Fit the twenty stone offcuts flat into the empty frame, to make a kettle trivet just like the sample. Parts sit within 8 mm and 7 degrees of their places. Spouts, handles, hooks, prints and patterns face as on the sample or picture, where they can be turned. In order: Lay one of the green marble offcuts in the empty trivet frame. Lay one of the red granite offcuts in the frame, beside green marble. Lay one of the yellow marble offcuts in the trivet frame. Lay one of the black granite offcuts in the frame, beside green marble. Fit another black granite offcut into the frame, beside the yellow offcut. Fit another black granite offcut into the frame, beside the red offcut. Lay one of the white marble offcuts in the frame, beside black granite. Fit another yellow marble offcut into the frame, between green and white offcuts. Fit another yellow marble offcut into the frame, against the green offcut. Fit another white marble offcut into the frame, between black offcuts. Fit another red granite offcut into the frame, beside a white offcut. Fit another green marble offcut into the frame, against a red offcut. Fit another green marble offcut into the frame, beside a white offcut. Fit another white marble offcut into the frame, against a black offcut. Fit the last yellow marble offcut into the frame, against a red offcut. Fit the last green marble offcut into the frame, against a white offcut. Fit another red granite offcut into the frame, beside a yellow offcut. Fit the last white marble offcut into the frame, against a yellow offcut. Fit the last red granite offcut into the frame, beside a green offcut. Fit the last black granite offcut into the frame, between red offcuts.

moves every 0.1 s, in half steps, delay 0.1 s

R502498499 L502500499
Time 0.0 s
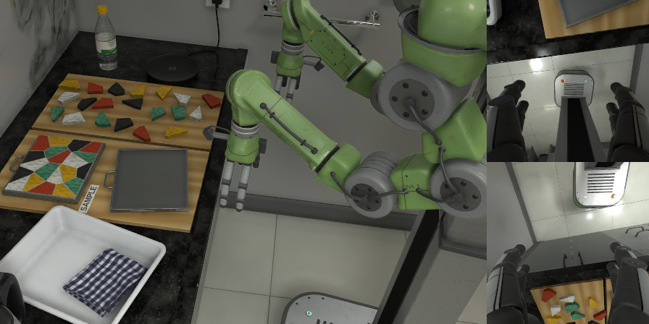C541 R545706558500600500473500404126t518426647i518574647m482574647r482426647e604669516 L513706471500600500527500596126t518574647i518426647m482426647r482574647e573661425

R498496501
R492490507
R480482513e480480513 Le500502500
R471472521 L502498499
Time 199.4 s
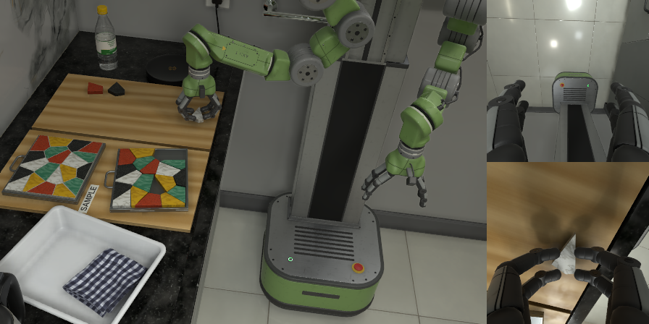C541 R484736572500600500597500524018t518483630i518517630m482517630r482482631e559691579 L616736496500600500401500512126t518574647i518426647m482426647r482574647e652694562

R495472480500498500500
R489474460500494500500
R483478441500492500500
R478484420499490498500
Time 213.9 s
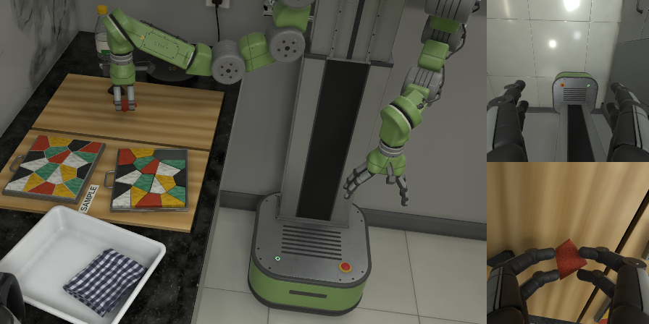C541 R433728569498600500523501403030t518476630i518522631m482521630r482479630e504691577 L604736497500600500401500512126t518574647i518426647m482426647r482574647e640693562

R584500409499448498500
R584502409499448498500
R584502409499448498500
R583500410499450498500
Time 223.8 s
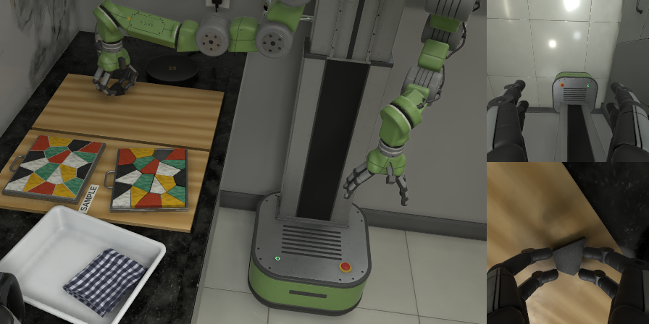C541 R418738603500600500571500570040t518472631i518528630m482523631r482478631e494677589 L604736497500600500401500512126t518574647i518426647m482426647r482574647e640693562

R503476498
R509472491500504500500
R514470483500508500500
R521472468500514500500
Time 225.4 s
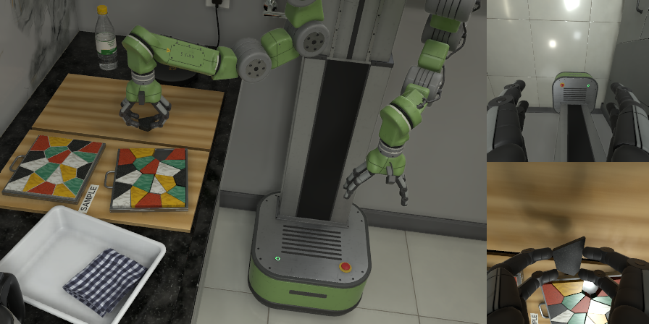C541 R450728547499600501600501496040t518472631i518528630m482523631r482478631e520686571 L604736497500600500401500512126t518574647i518426647m482426647r482574647e640693562

R547498421497534499500
R539498435499528498500
R530500451499520498500
R521504468497514499500e505502493 Le500502500
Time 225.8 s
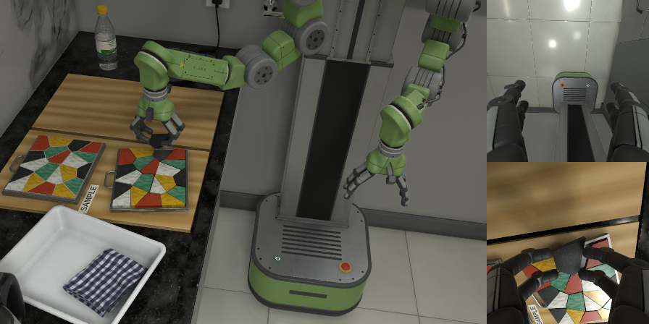C541 R459728530499600501596501473040t518472631i518528630m482523631r482478631e523688567 L604736496500600500401500512126t518574647i518426647m482426647r482574647e640693562

R514510481497508499500
R509510491499504498500t500504498m500495498r500505498
R504508495500502500500
R502506499
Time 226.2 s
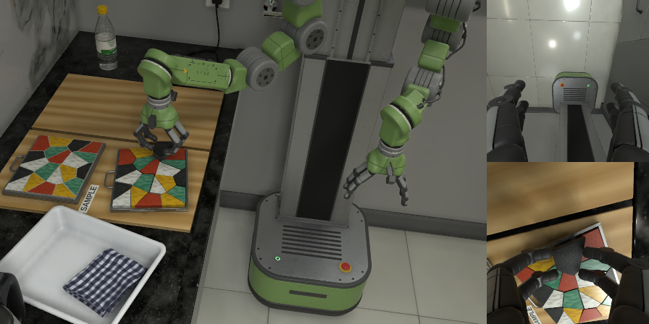C541 R461731526500600501594500467040t518472630i518528630m482523631r482478631e524689566 L604736497500600500401500512126t518574647i518426647m482426647r482574647e640694562

R501502502498500501500
hold
hold
hold
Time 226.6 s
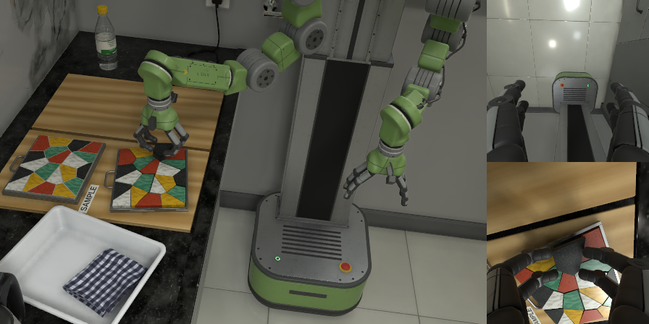C541 R461731526500600500594500467040t518472630i518528630m482523631r482478631e524690566 L604736497500600500401500512126t518574647i518426647m482426647r482574647e640694562

hold
hold
hold
R502498503
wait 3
R500500500500498500500
R499504498500496500500
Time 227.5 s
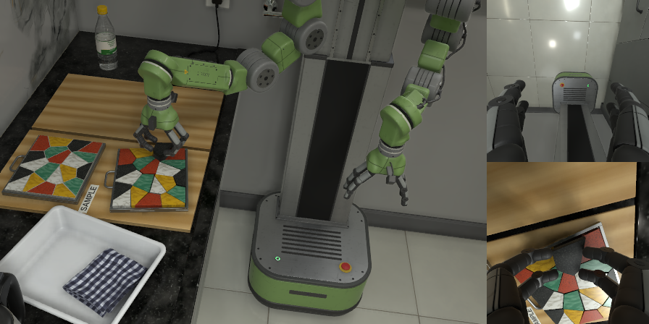C541 R461731526500600500594500467040t518472630i518528630m482523631r482478631e524690566 L604736497500600500401500512126t518574647i518426647m482426647r482574647e640694562

R500506500500496500500
R502508499
R503508501
R501508502
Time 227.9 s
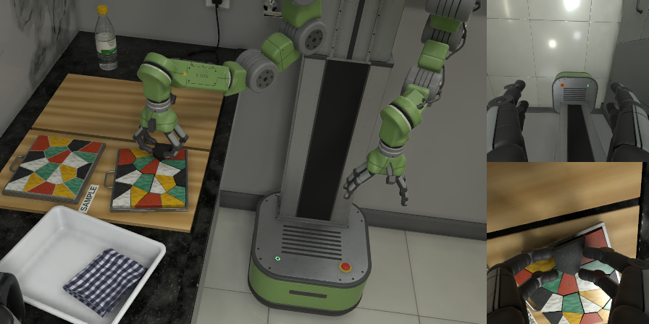C541 R461733526500600500595500469040t518472630i518528630m482523631r482478631e524691566 L604736497500600500401500512126t518574647i518426647m482426647r482574647e640694562

R502508503
R503506501i500495499m500496499r500504499
R503504501t500501500i500498500m500499500r500501500
Rt500499500i500501500m500501500r500499500
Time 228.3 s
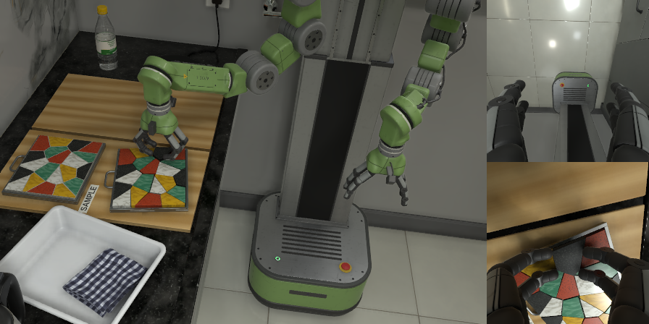C541 R461735526500600500595500469040t518472630i518528630m482523631r482478631e524692566 L604736497500600500401500512126t518574647i518426647m482426647r482574647e640694562

Rt500498500r500498500
Rt500497500i500503500m500503500r500497500
Rt500496500i500504501m500507500r500492500
Rt500499500i500503500
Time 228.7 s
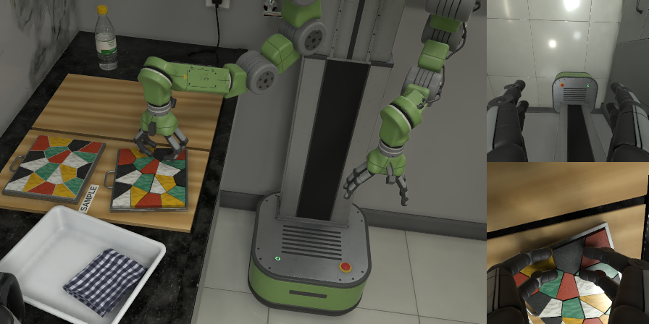C541 R461736526500600500595500469042t518470630i518529631m482524631r482476631e524692566 L604736497500600500401500512126t518574647i518426647m482426647r482574647e640694562

Ri500501500r500495499
Ri500499499
hold
Ri500499500
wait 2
